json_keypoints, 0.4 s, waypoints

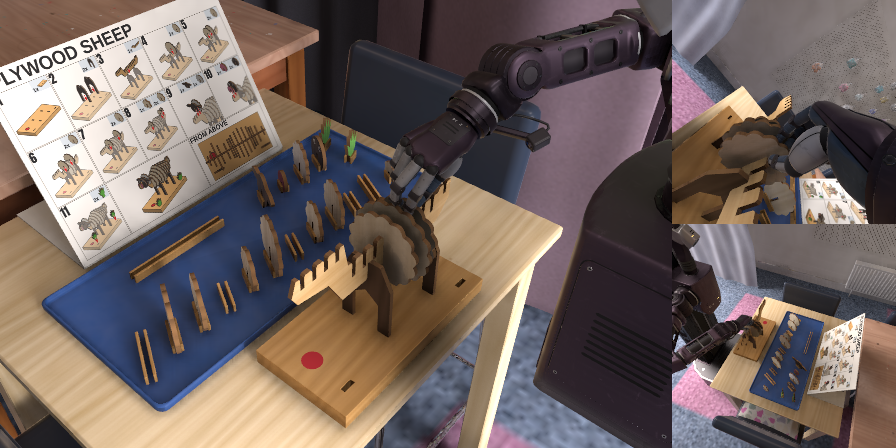R 356 -63 186, 24 35 -91, -3 94 35, 14, tips 13 23 104, 19 49 104, 2 51 102, -8 34 55, -18 33 50. Base. Camera -8 492 712, 50 -57 -65, -75 -66 0
{"arm": {"points": [326.9, -104.3, 294.3, 356.5, -78.8, 179.6, 355.4, -46.8, 191.5], "thumb": [12.7, 23.5, 104.1], "index": [18.7, 49.2, 104.2], "middle": [2.4, 51.2, 102.5], "ring": [-8.3, 33.8, 55.5], "little": [-18.1, 32.7, 50.0]}, "base": [0.0, 0.0, 0.000]}

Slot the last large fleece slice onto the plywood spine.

{"arm": {"points": [325.9, -106.6, 313.2, 355.5, -81.0, 198.6, 354.4, -49.4, 210.3], "thumb": [12.5, 23.2, 104.2], "index": [18.6, 46.6, 103.7], "middle": [2.4, 52.4, 102.7], "ring": [-8.3, 34.1, 55.7], "little": [-18.0, 32.9, 50.2]}}
